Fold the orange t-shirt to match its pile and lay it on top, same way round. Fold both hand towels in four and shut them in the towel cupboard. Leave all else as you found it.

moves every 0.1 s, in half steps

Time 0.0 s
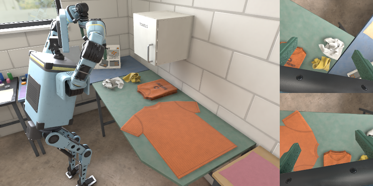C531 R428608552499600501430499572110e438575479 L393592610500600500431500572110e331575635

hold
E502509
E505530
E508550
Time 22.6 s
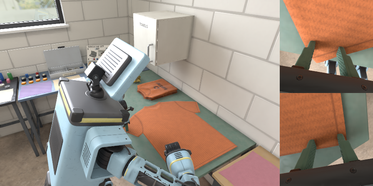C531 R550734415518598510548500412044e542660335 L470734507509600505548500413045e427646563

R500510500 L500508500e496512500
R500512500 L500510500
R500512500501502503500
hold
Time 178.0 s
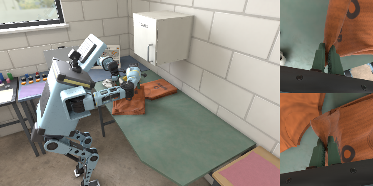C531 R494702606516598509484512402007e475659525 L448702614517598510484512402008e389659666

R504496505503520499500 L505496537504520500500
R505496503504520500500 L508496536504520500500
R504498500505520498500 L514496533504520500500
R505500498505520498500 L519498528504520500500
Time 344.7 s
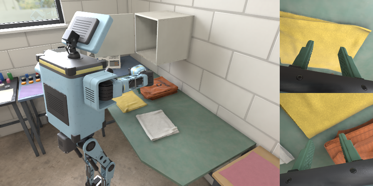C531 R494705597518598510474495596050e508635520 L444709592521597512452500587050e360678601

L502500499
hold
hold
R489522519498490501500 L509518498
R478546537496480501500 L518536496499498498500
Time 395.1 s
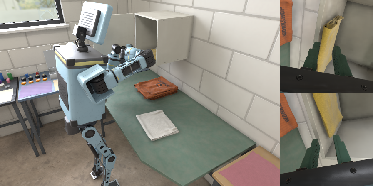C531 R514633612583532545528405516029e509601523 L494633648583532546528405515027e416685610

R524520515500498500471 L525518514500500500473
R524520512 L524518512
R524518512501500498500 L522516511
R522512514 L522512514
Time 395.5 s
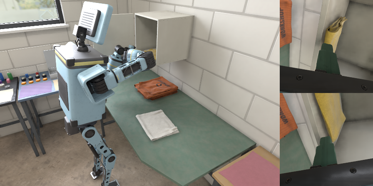C531 R520638616583531546527405515000e509604524 L500638651583532546528405515000e416685611

R522504514 L524504515
R524500512 L522500514
R524502512 L524500512e513492498
R525502514 L524502512
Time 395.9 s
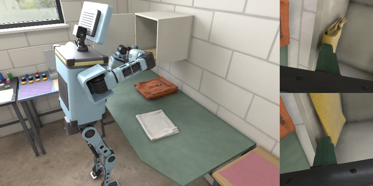C531 R525638619583531546527405515000e509606524 L506638654583532546528405515000e418683611

R524500512 L524500512
R522500514 L522500514
R522500514 L524502512
R524500512 L525500514
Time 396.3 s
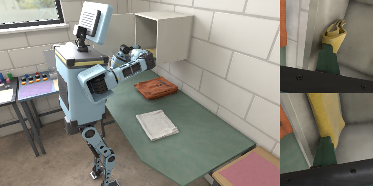C531 R530638622583531546527405515000e509606525 L511638657583532546528405515000e420681612

R524500512 L524500512
R515502507
L503500503
hold
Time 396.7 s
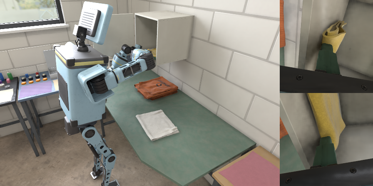C531 R533638623583531546527405515000e509607525 L513638659583532546528405515000e421679613

hold
hold
R470496483 L470498483501500498500
R439492467499500502515e501478493 L438496465501500498515
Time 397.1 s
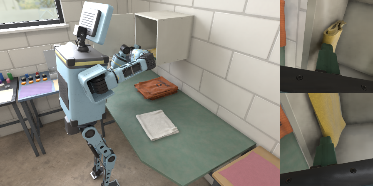C531 R528638621583532546528405515000e509607524 L509638656583531546527405515000e420681613

R423488458499500504500 L421492457499500502500
R420490456498502506530 L421492457498500506529e481520482
R421490457498502506500 L421492457496500507500e486516483
R427492462496500505500e483460504 L427494459e488512490
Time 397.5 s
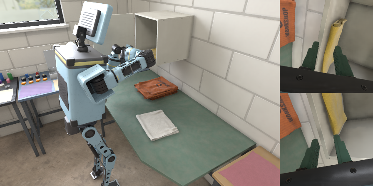C531 R511636611582535546531406517030e509602523 L491636647582534545530406516031e415686609

R455496475e485462506 L455500475499500504500e494508495
R482496490499502502500 L484498491e501500498
R498502499 L500500500499500502500e502498501
hold
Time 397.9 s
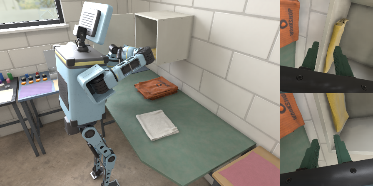C531 R507635609582537545532407518030e507597524 L488636645582536545531407517031e414687609

hold
hold
hold
hold
R500502500
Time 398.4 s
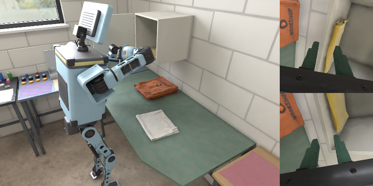C531 R507635609582537545532407518030e507597524 L488636645582536545531407517031e414687609

hold
hold
hold
B500499500
B499497501
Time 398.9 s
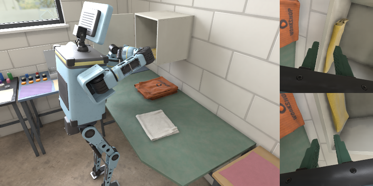C531 R507636609582537545532407518030e507597524 L488636644582536545531407517031e414687609

B498494501
B497491502
B497488503
B496485504
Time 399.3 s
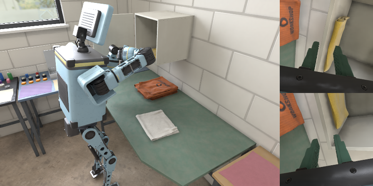C531 R508636605581537545532407518030e508597521 L488635641581536546531407517031e415687605

B495482504
B494479504
B494476505
B493474506
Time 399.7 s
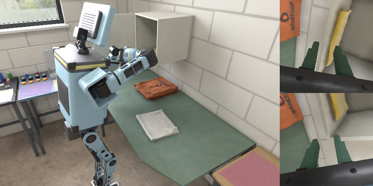C531 R510636597581537546532407518030e511597514 L490635633581536547531407518031e417687597

B492472507
B492470507
B492467507
B491466507
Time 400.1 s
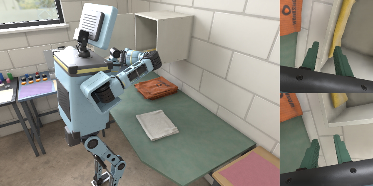C531 R514636586580537548531407519030e517597503 L493636621580536549530407518031e421687584

R501500499 B490465508
B490464508
B490462508
B490461508
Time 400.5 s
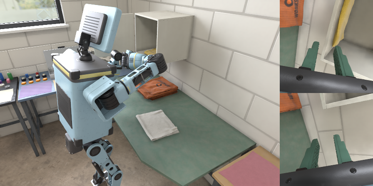C531 R518635573578537550531407520030e523597490 L496636607579536551530407519031e425687569

B490461509
B490461509
B490461509
B490462509
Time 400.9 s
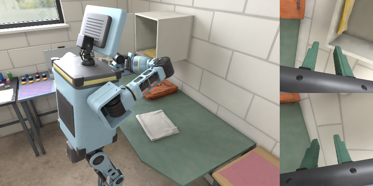C531 R523636560577537552530407521030e530597477 L501635593577536553530407520031e430687553

B490462508
B490463508
B490464508
B490465508
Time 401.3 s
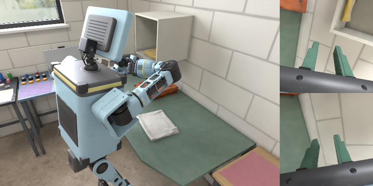C531 R528636547576537554530407521030e537597464 L505635580576536555529407521031e436687537

B491467507
B492469507
B492470507
B493473506
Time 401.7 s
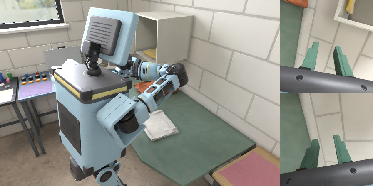C531 R533636536574537556529407522030e544597453 L509636569575536556529407521031e440687524

B493475505
B494477505
B495480505
B495483504
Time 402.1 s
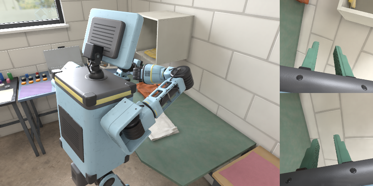C531 R536635529574537557529407522030e549597446 L512635561574536557528407522031e444687515

B496486503
B497489502
B498492502
B499495501
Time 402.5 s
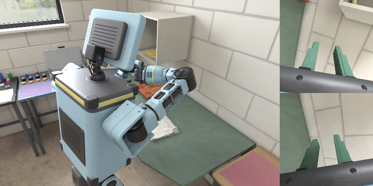C531 R538635525573537557529407523030e551597442 L513635557573536558528407522031e446687510

hold
hold
hold
hold
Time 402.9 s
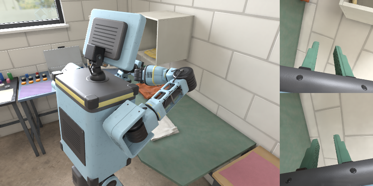C531 R538636525573537557529407523030e551597442 L513636557573536558528407522031e446687510

hold
E500501
E494516
E485539
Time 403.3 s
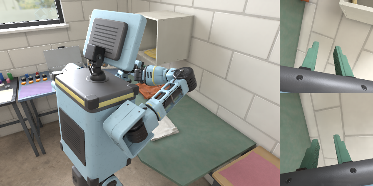C531 R538636525573537557529407523030e551597442 L513636557573536558528407522031e446687510

E478556
E478554
hold
hold
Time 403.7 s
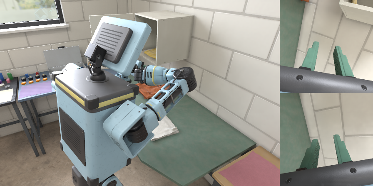C531 R538636525573537557529407523030e551597441 L513636557573536558528407522031e446687510

hold
hold
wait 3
R507534496496496504505 L500534494496496504504
R513568490493494507510 L500568492492494509510
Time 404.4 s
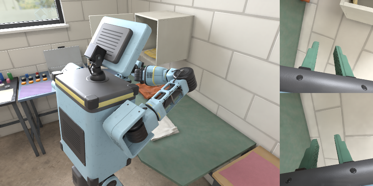C531 R538636525573537558529407523032e552598441 L513636557573536558528407522031e445688509

R517582488492492509500 L501582487490492510500
R517576488493492510505 L500576489493492510504e474528461
R514578488492492511500 L500580489490492510500e475526459
R513574487492494509500 L498574490492494509500e474522472
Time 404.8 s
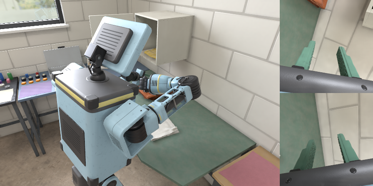C531 R542656522566547559535412531045e558607438 L513656554566547559534412532045e439694501

R507546493494496506500 L500546494494496506500e466512515
Le460496556
R500498503 Le459486574
Le459482574
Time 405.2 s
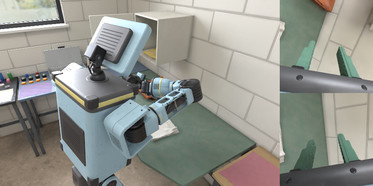C531 R543661522563550559536413534045e559609437 L513661554563549560535413534045e431694509

L499504499e460478576
Le462470574
Le464464571
Le469460567
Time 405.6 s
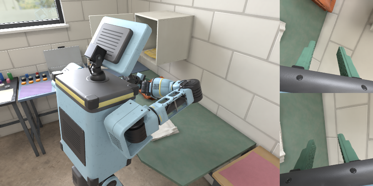C531 R543662522563550559536413534045e559610437 L513662553563550560536413534045e423688525

Le470456563
L500500503e471452561
Le475448557
Le478448554
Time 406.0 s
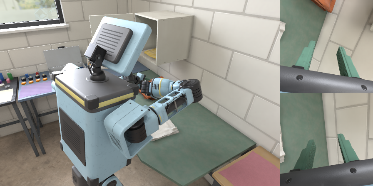C531 R543662522563550559536413534045e559610437 L513662554563550559536413534045e417678539

Le481444551
Le484442546
L500498500500500500500e485440541
Le486438537
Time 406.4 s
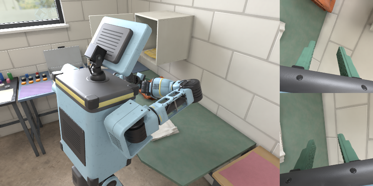C531 R543662522563550559536413534045e559610437 L513662553563549560536413534045e413665549

Le489440534
L500500500e492440531
Le493440527
L499498501e495440523
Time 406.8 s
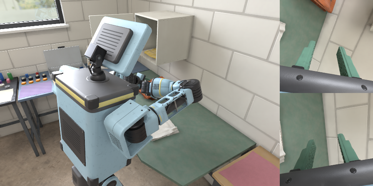C531 R543662522563550559536413534045e559610437 L513662553563549560536413534045e411652556

Le498440520
Le500440517
Le503440514
Le503440511
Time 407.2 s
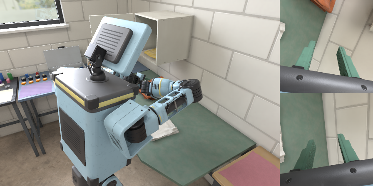C531 R543662522563550559536413534045e559610437 L513662554563549559536413534045e411639559

Le506442508
Le507440507
Le509442506
R500500500500500500505 L500500500500500500506e510440501
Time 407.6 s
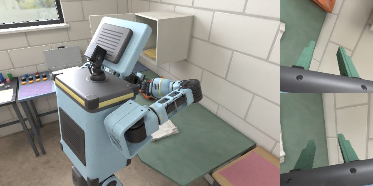C531 R543662522563550559536413534045e559610437 L513662553563550559536413534045e413626561

R504520496497498503500 L500520497497498503500e516464498
R511552491494494506500 L498550493494494509500e523500497
R514574491490488510500 L497572486489490512500e532524495
R513564498485482513500 L495564479486482512500
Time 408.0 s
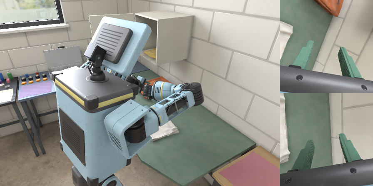C531 R545671521558555560538416539050e561614434 L513671552558555560538417540051e417624560

R510558501480478514500 L492558473482478513500
R510556501480478514500 L491556472482478513500
R510558501478478515500 L490556473482478513500
R511558500478476515500 L490558473480476514500
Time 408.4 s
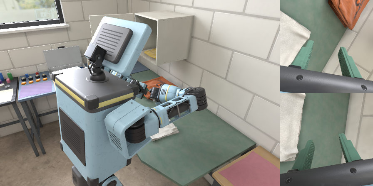C531 R547684521542570558539428558050e565617430 L511684546542568560538427557051e427630558

R511556500480476514500 L490556473480476514500e537524485
R511556500480478514500 L490554470482478513500e534524485
R507546501479476513500 L491546469482478510500e532516487
R501534504479474507500 L492534468479474507500e529512487
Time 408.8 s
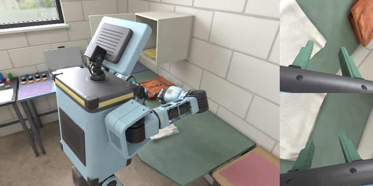C531 R549696521524582552534443575050e565619429 L508696540525580555533440573051e434635555

R503522508479474505500 L495522468479472505500e524512487
R502522507479474505500 L494522466479474505500
R503524506479472505500 L492524465480474506500
R503524506479472505500 L494524466480474506500
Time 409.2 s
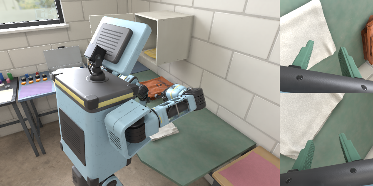C531 R550701523511590542519457588050e563619433 L507701532511589545518454587051e439639552

R503522506480472506500 L495522465480474503500
R503524506479472505500 L495522465480472503500
R499518507482474499500 L498518468480474498500
R493512507483474492500 L504514470481474488500
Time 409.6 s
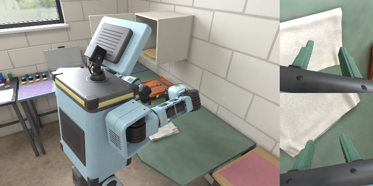C531 R550706524501596529501471596050e559624438 L506705525502595532500468595051e441645549

R492508509483472486500 L504510470483474483500
R490510510483472483500 L507510470484476482500
R492510509486474483500 L508508472483476480500
R493508510484474485500 L508510472483476480500
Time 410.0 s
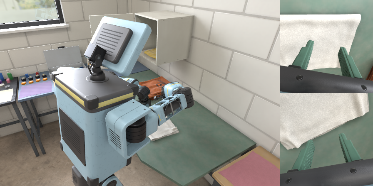C531 R548708526507598518478484596050e553625445 L508708518510597520478482596051e438650549

R493508510484474485500 L509508470484474479500
R490508510484474485500 L508508472483474480500
R494504509488482489500 L505506480488482486500
R499502504494492494500 L503502491496492493500
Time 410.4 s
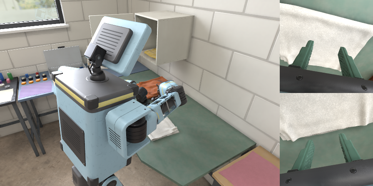C531 R546709529515599509460498592050e545627452 L509709513520597512460497591051e434655549

hold
hold
hold
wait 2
R501500501 L499502501
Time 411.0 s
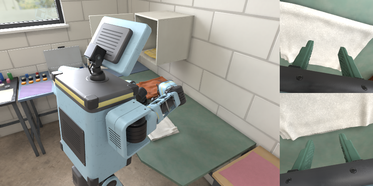C531 R547709529516598508459499591050e545627453 L510709512521597512459498591051e434656549

hold
hold
R500504500 L501504499
R500526500 L503526497
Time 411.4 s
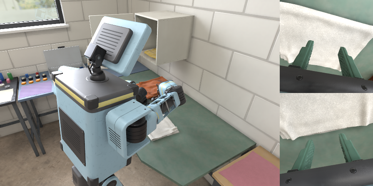C531 R547709529515598508459499591050e545627453 L509710512521597512459498591051e433656548

R501552499501500499503 L501550496
R500564497 L501562496
R501558499 L503558497499502501500
R499548499 L503548497
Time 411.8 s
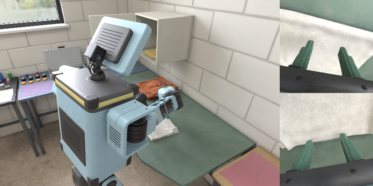C531 R547722528516598509459499591053e542636454 L510722512520597511459498591051e433661546

R500540500 L500538497
R500534500 L499534499
R499532499 L500532500
R500524500 L500524500
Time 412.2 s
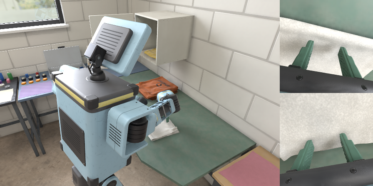C531 R547730528516598509459498591053e539642454 L510730511520597511460498592051e433665544

R501514501 L500514500
R500510500 L500510500
R499510499500500500497 L500510500
R500510500500500500509 L500510500
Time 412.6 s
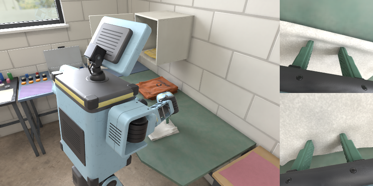C531 R547732528516598509460498591050e537644455 L510732511520597511460498592051e433666543

R500512500 L500510500
hold
L500508500500500500500
hold
hold
